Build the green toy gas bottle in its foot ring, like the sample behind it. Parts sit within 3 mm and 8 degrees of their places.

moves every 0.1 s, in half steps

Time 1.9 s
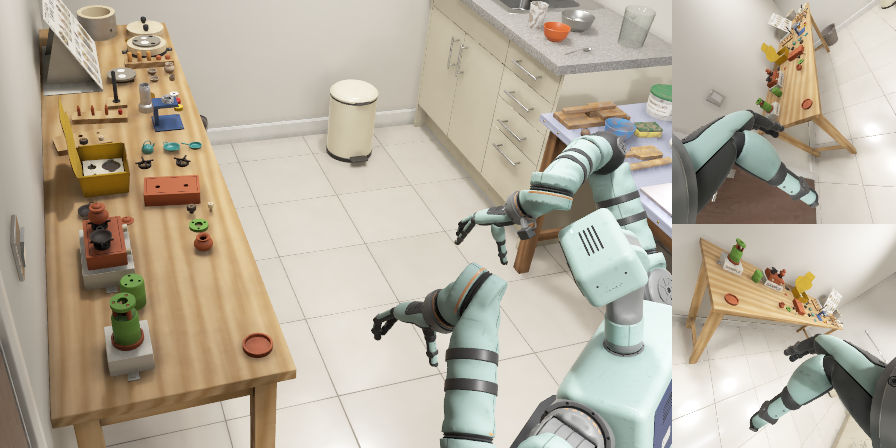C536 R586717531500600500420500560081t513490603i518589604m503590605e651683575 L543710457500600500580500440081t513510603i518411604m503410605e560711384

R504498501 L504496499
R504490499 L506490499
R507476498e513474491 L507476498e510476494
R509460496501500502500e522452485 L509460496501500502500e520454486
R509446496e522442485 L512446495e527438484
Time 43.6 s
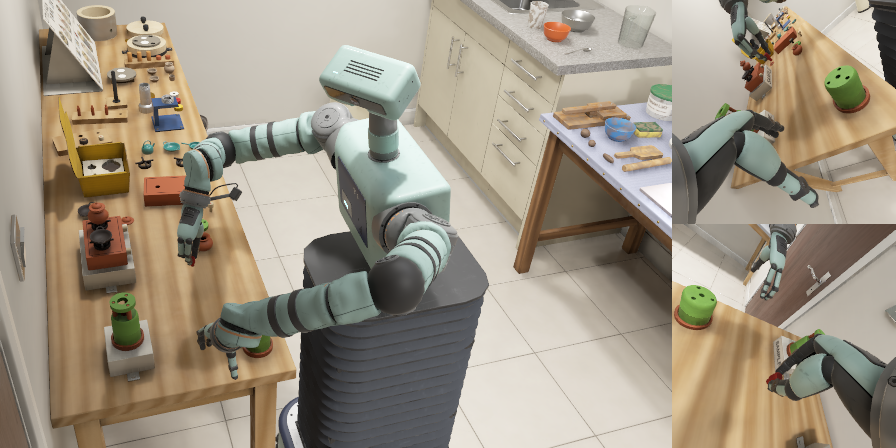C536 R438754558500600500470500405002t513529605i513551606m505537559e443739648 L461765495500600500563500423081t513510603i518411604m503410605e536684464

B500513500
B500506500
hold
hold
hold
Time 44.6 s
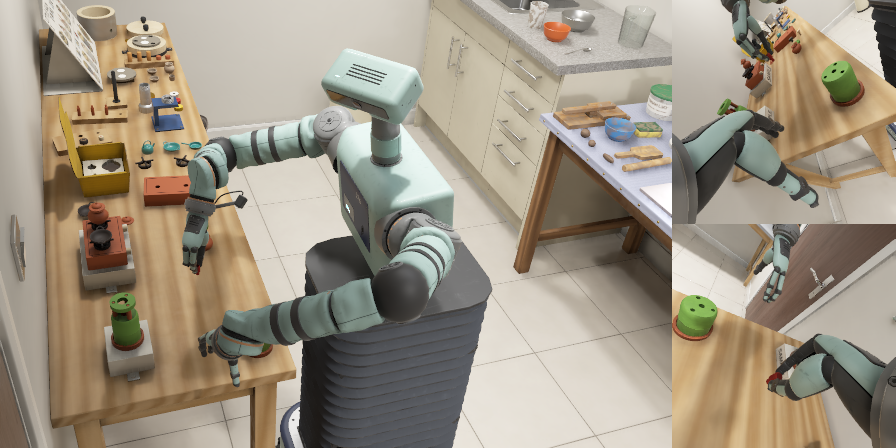C536 R443754552500600500471500404002t513529605i513551606m505537559e444739642 L462765491500600500563500423081t513510603i518411604m503410605e538685461

R565506460500494500500
R574506452498492500500
R578508449498492500500
R578510449500494500500e510512434
R578508451500494500500e515512432
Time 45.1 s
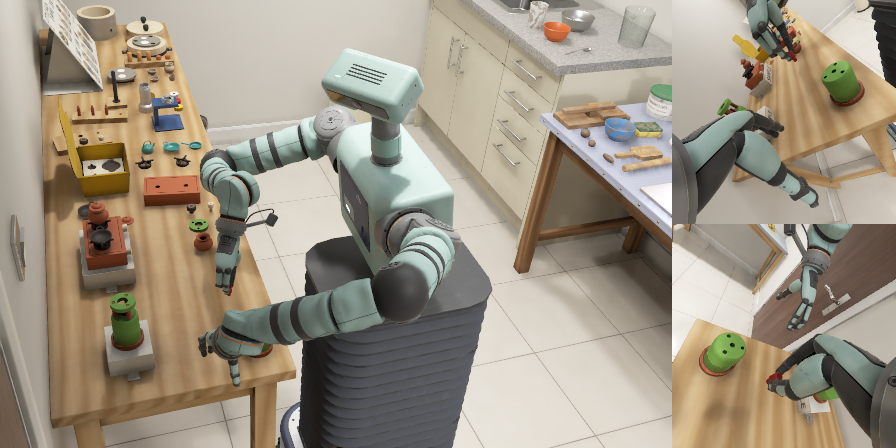C536 R462757539499600500477500403002t513529605i513551606m505537559e445740627 L462765491500600500563500423081t513510603i518411604m503410605e538684461

R573512456498494500500
R565518460498494500500
R544524474
R521526489500498498500
R509514498
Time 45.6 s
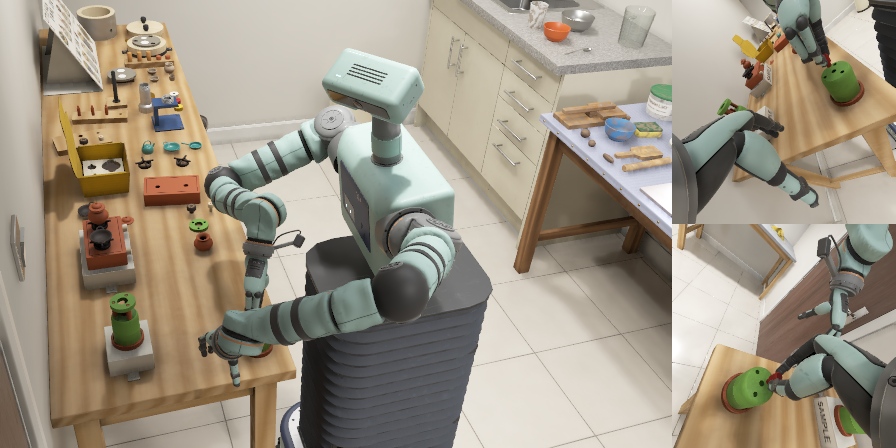C536 R476764529500600500481500402002t513529605i513551606m505537559e449743615 L463765491500600500563500423081t513510603i518411604m503410605e537684461

R503502503 L501496504
hold
hold
R501502504493500502500
R500506508489500503500
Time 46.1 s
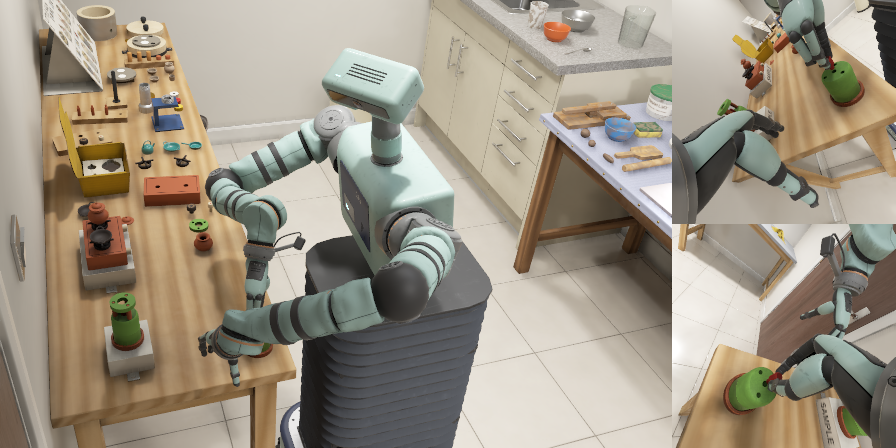C536 R476765530500600499481499402002t513529605i513551606m505537559e450745616 L462765491500600500563500423081t513510603i518411604m503410605e538684461

R502508507491500502500
R503506505
R501506502
R501508502
R501508502
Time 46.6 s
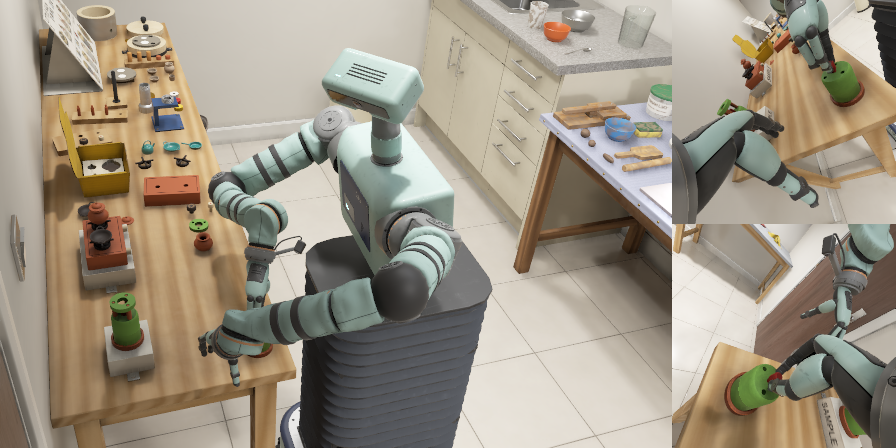C536 R476767530499600495481495402002t513529605i513551606m505537559e451749619 L462765492500600500563500423081t513510603i518411604m503410605e538684461

R501506502
hold
R501498502
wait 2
Rt501502499i500498499
Rt501500500i500499500
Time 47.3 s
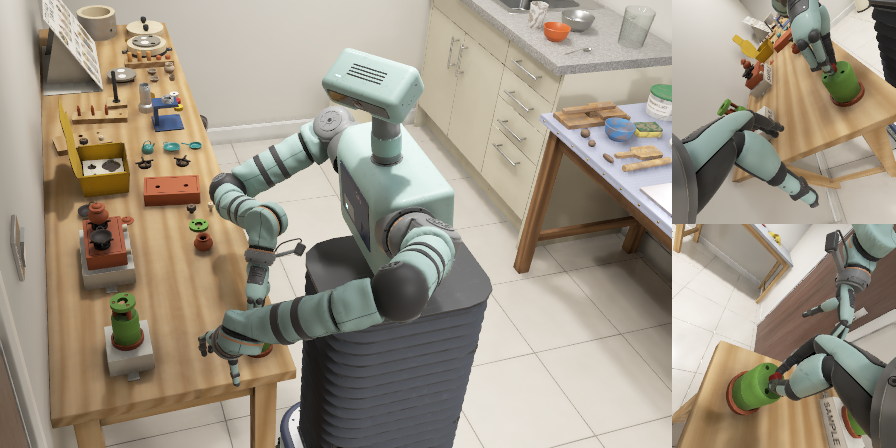C536 R476769530499600495481495402002t513529605i513551605m505537559e451750619 L462765492500600500563500423081t513510603i518411604m503410605e537684461

Rt500499500i500501500
Rt500498500i500502500
Rt500498500i500503500
Rt500497500i500503500
Rt500495500i500504500m500500501
Rm500500502
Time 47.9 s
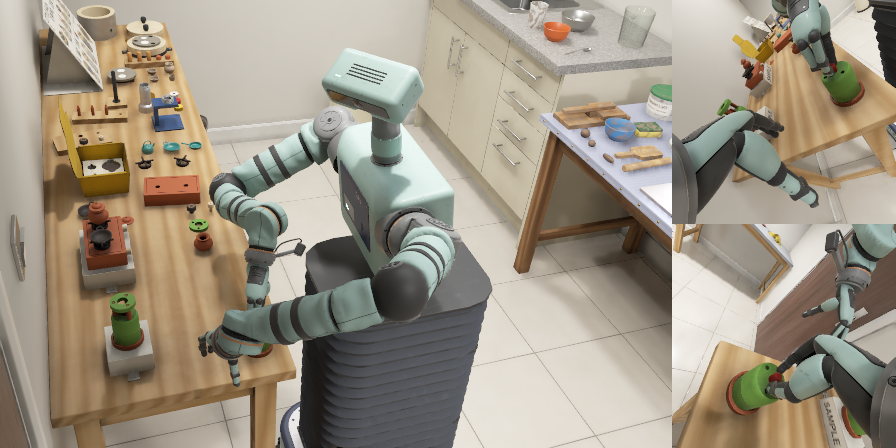C536 R476769530499600495481495402008t513525605i513555606m505537559e451750619 L462765492500600500563500423081t513510603i518411604m503410605e538684461

Rt499497500i499502500
Rm500500502
R499488504
R496470507
R481460520500502500500
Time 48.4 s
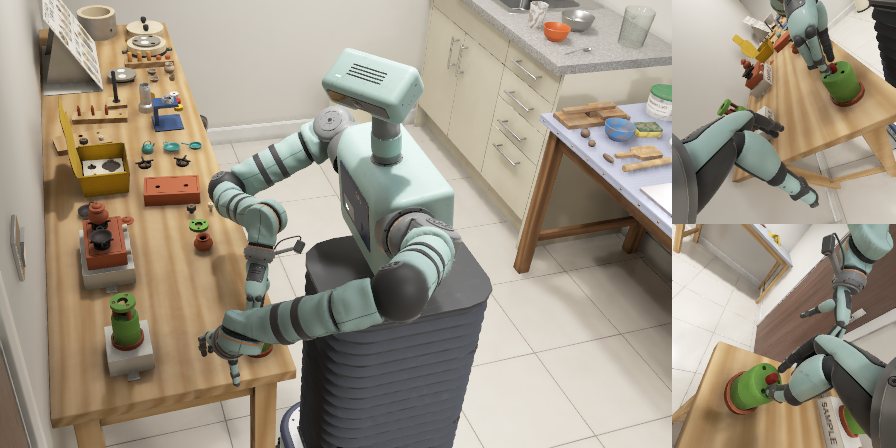C536 R476766531499600495481495402012t513522605i513557606m505536562e450748619 L462765492500600500563500423081t513510603i518411604m503410605e538684461

R458462539502508500500
R439468555502512500500e480482555
R429476563502512499500e486488567
R426482566502512499500e489488571
R427484564502512499500e491486570
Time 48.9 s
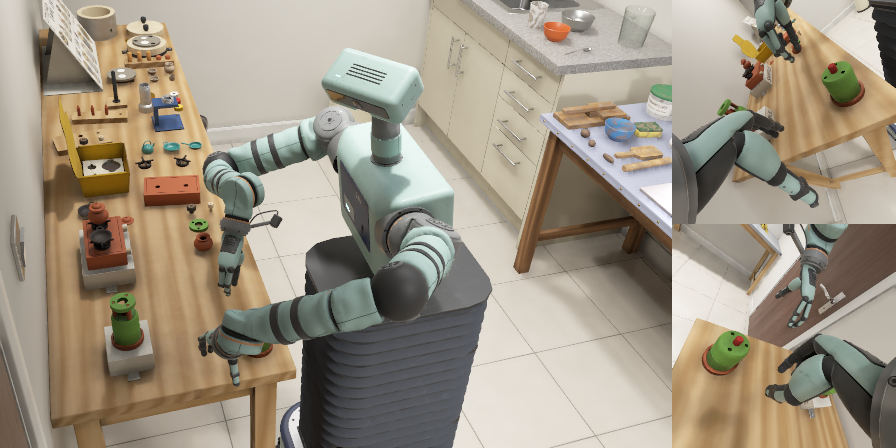C536 R459759544499600496472496404012t513522605i513557606m505536562e446742634 L462764492500600500563500423081t513510603i518411604m503410605e538684461

R427484564504512499500e496486567
R425482564504514499500
R427484562502512499500
R432486560502512500500
R442486552504510501500
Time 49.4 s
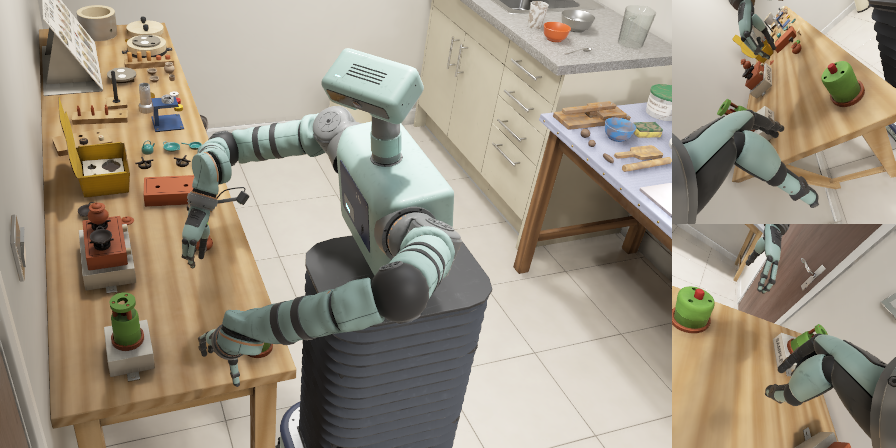C536 R439755561500600499461499408012t513522605i513557606m505536562e446738652 L462765492500600500563500423081t513510603i518411604m503410605e538684461

R458490539502508500500
R475492525
R491494510502502500500
hold
R502498500
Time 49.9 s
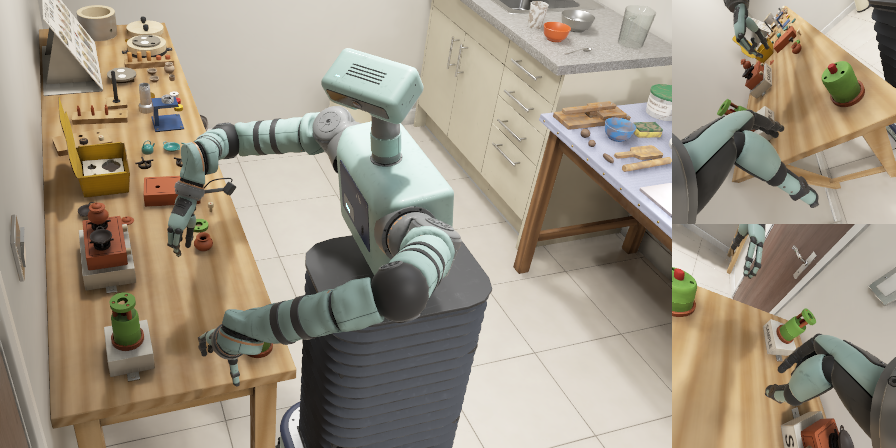C536 R432754567500600500457500410012t513522605i513557606m505536562e446736657 L462764492500600500563500423081t513510603i518411604m503410605e538684461

hold
B500499500
B500494500
B500487500
B500480501
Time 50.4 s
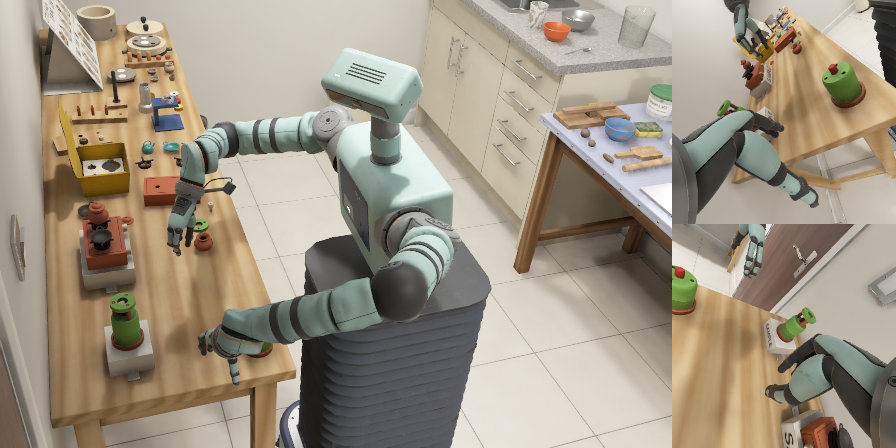C536 R432754567500600501457501410012t513522605i513557606m505536562e445736659 L462765492500600501563500423081t513510603i518411604m503410605e537684464

B501474501
B501467500
B501461500
B500455501
B500451501
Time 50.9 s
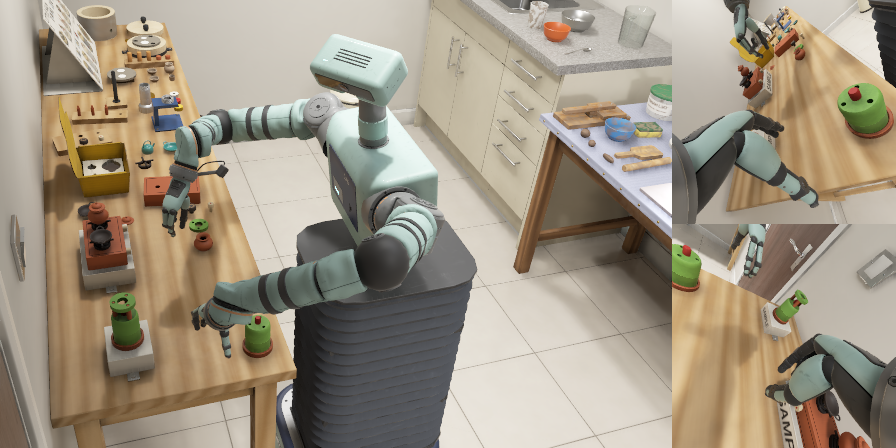C536 R425754587500600501457501410012t513522605i513557606m505536562e439736677 L456765512500600500564500423081t513510603i518411604m503410605e531684482

B501446501
B501442501
B501437501
B501434501
B502432501
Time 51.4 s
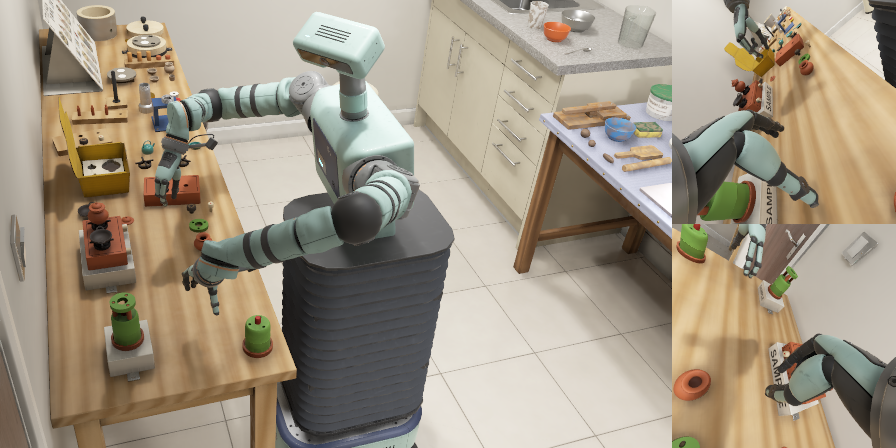C536 R415754617500600501458501409012t513522605i513557606m505536562e428736708 L445765542500600500564500423081t513510603i518411604m503410605e521684512

B501430501
B501428502
B501428502
B501428501
B501429501
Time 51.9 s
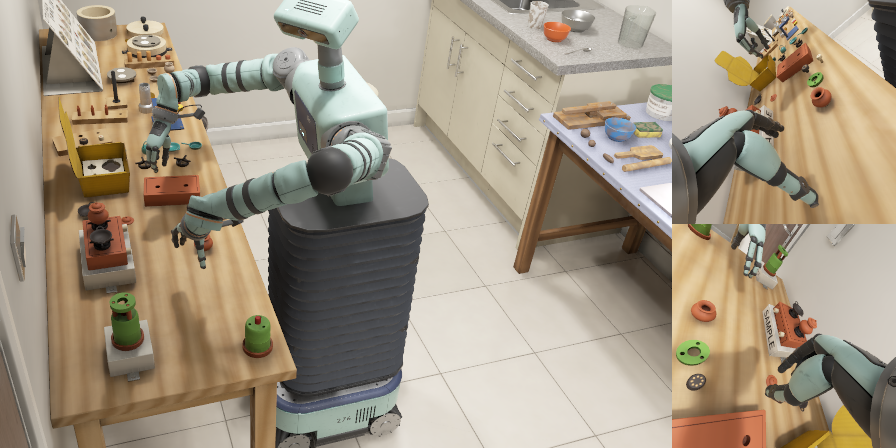C536 R402754654500600500458500409012t513522605i513557606m505536562e415736744 L433765579500600500564500423081t513510603i518411604m503410605e509684549

B502430501
B501431501
B501434501
B501438501
B501442501
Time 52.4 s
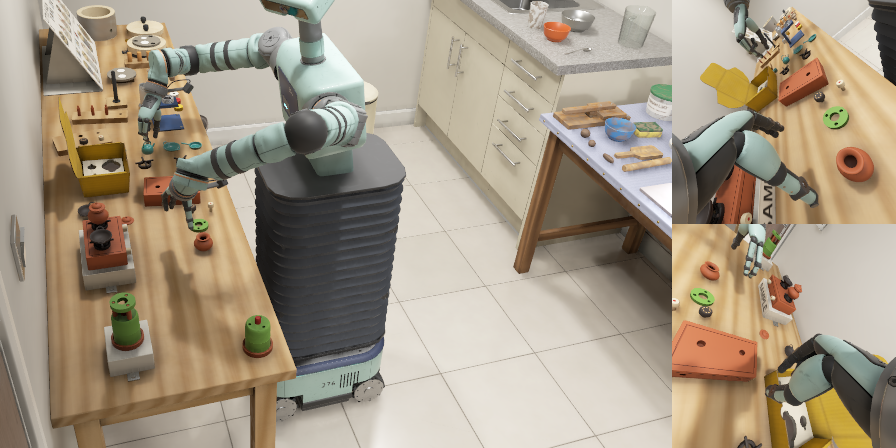C536 R389754689500600500459500409012t513522605i513557606m505536562e402736778 L421764614500600500565500424081t513510603i518411604m503410605e497684584

B501447501
B501451501
B501455501
B501461501
B500468500
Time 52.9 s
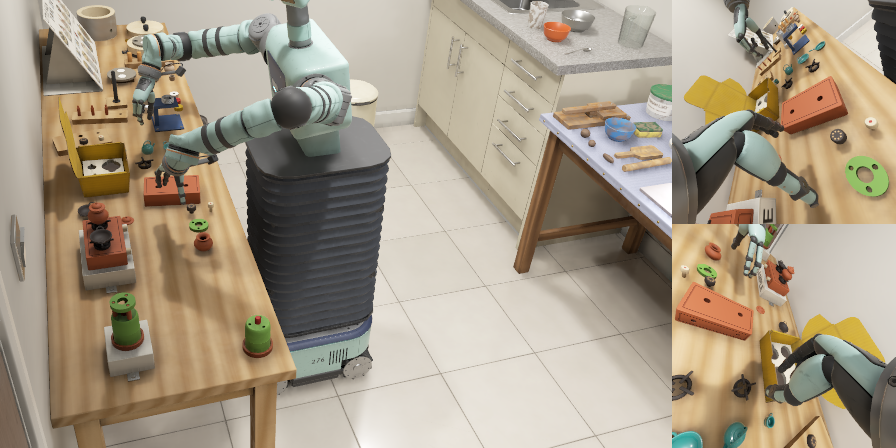C536 R380754713500600500459500409012t513522605i513557606m505536562e393736802 L412764638500600500565500424081t513510603i518411604m503410605e488684609

B500474500
B500480501
B500487501
B500494500
hold
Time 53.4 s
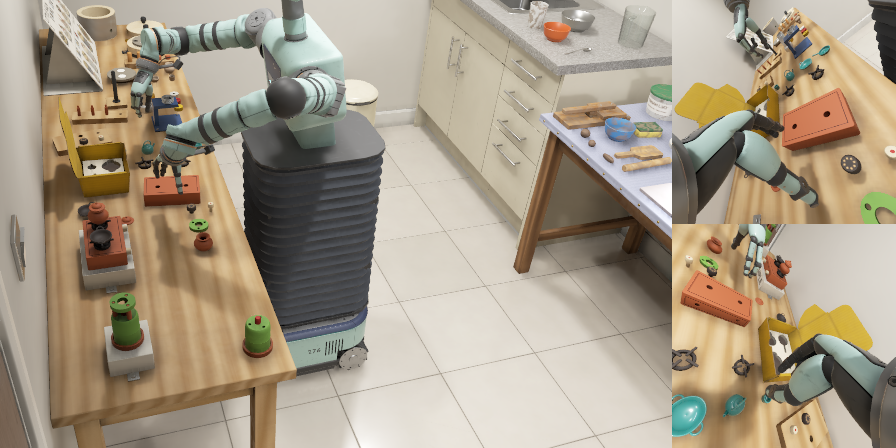C536 R377754722500600500459500409012t513522605i513557606m505536562e390736811 L409764647500600500565500424081t513510603i518411604m503410605e485684618

hold
hold
hold
hold
hold
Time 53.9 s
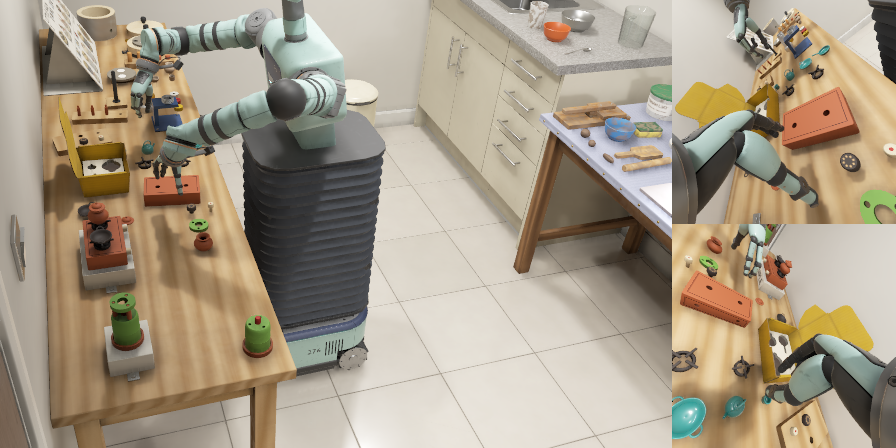C536 R378754721500600500459500409012t513522605i513557606m505536562e390736811 L410765647500600500565500424081t513510603i518411604m503410605e485684617

hold
hold
R487502518t500501500i500498500
R472508538500498500500
R454516561
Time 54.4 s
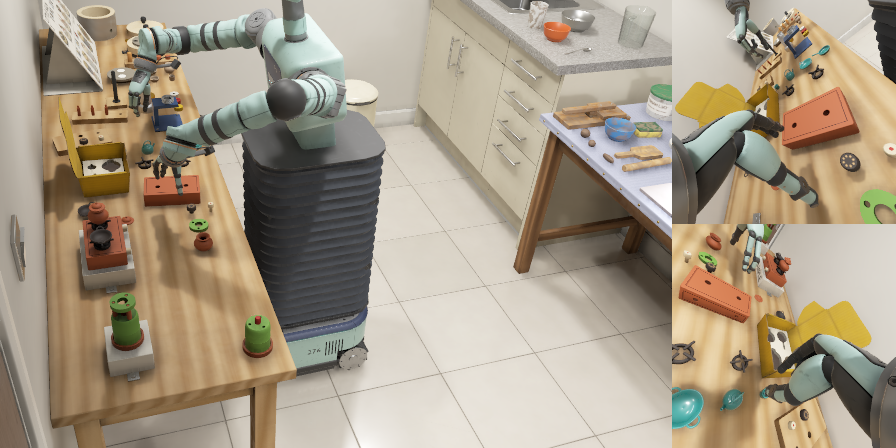C536 R375755725500600501460501409011t513522605i513556606m505536562e391737815 L410765646500600500565500424081t513510603i518411604m503410605e485684617

R442520576500496500500
R436522583e528516552
R434522585500496500500e528516546
R434522583e525512539
R434522583500496502500
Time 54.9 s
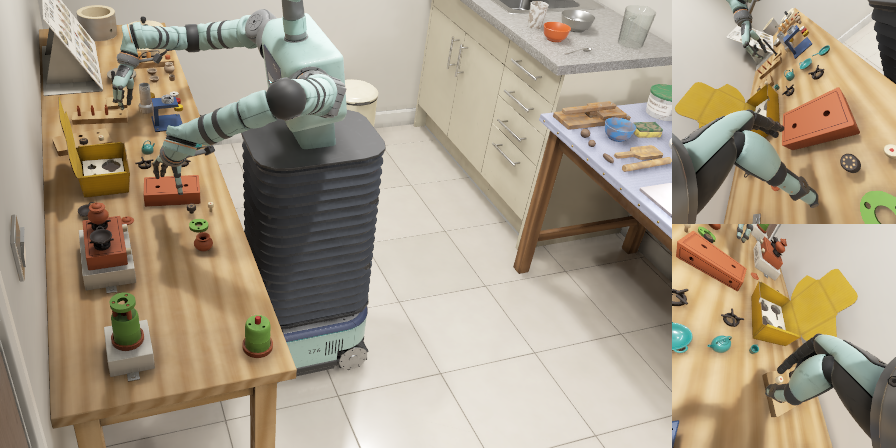C536 R357762746501600500463500407010t513523605i513555606m505536562e398740829 L410764647500600500565500424081t513510603i518411604m503410605e485685617

R434524585
R434524583502496500500
R437522581502496500500
R443524574501496502500
R455524557
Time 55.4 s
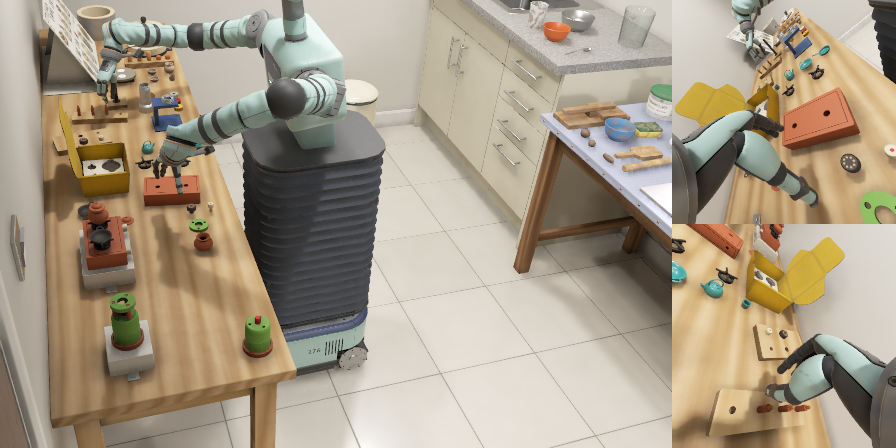C536 R339769769500600500466500406010t513523605i513555606m505536562e401741833 L409764647500600500565500424081t513510603i518411604m503410605e485684617

R473522535
R488512516500500500500
hold
hold
hold
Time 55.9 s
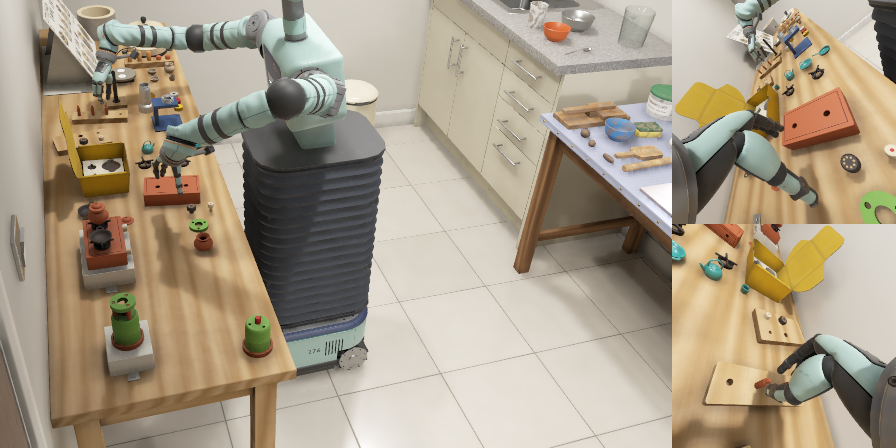C536 R335772773500600500467500406010t513523605i513555606m505536562e401742833 L410764647500600500565500424081t513510603i518411604m503410605e485684617

hold
hold
hold
R502496499
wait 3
R502510499
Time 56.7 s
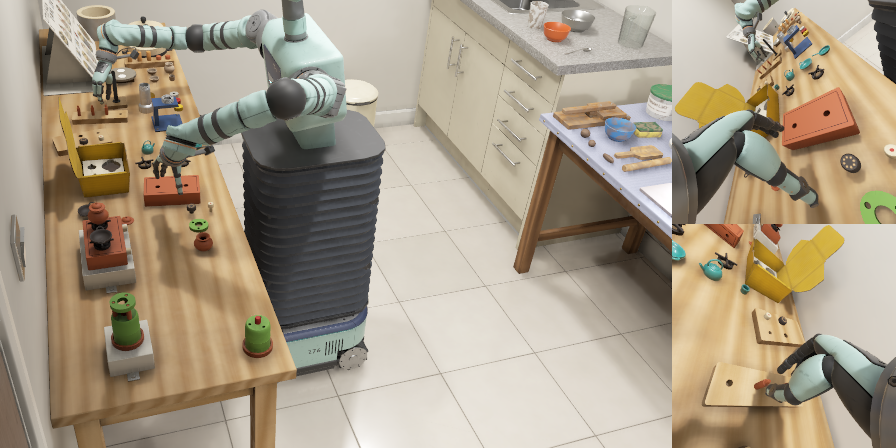C536 R335772773500600500467500406010t513523605i513555606m505536562e401742833 L410764647500600500565500424081t513510603i518411604m503410605e485684618

R502524499
R502528499
R502528499
R502516500
hold
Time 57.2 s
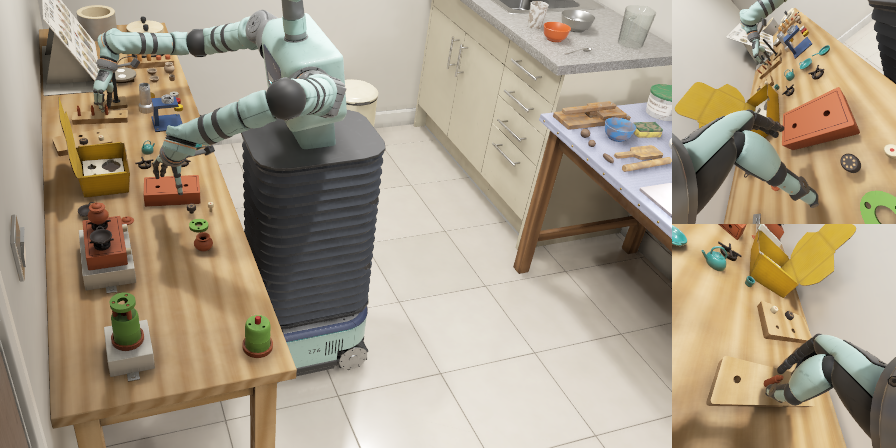C536 R335779773500600500467500406010t513523605i513555606m505536562e402745832 L409764647500600500565500424081t513510603i518411604m503410605e485684618

hold
Rt500504500i500496500
Rt500506500i500494500
Rt500506500i501494500
Rt500506500i501494500
Rt500506500i501494500
